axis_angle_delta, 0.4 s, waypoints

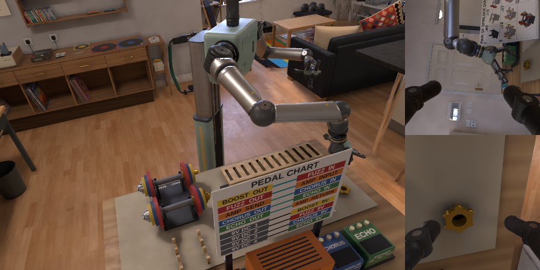R 651 -263 116, 23 8 -97, 66 72 21, 64, tips 0 -42 145, 23 103 129, 0 40 146, -23 102 129. L 436 191 290, 17 -98 5, 2 -4 -100, 63, tips 0 41 145, 23 -100 132, 0 -39 146, -23 -102 129. Base. Camera 563 -1302 980, -40 71 -59, 89 44 -8

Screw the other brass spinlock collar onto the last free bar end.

right position: 1.5 -2.1 -2.4; rotation: -0.87 0.33 -0.37 11.6; gripper: 6.5; thumb: 0.0 0.0 0.0; index: 0.0 0.0 0.0; middle: 0.0 -0.1 0.0; ring: 0.0 0.0 0.0
left position: 0.0 0.1 0.0; rotation: -0.09 -0.93 -0.35 0.1; gripper: 6.2; thumb: 0.0 0.0 0.0; index: 0.0 -0.3 -0.3; middle: 0.0 0.0 0.0; ring: 0.0 0.0 0.0
base: 0.0 0.0 0.0
